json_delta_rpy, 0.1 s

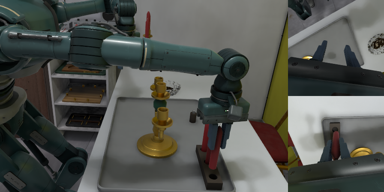R 612 -387 133, 0 1 -100, -99 -12 0, 19. L 389 70 191, 0 0 -100, 71 70 0, 48. Base. Camera 372 -948 519, 8 91 -41, 100 -7 4

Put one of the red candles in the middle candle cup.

{"right": {"position": {"x": -7.5, "y": 8.9, "z": 17.8}, "rotation": {"roll": -0.1, "pitch": 0.0, "yaw": 3.7}, "grip": 0.13}}
